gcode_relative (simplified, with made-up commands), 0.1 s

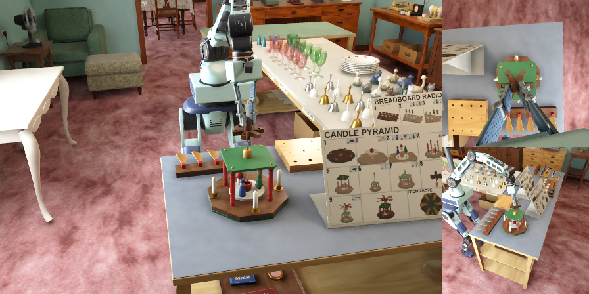R 677 -1 295, 18 4 -98, 23 -97 0, 20. Base. Camera 1824 -276 794, -88 14 -45, 17 99 -2

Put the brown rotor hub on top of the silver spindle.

G91 G1 X-0.1 Y0.0 Z1.1 A0.0 B0.0 C0.0 S11.4
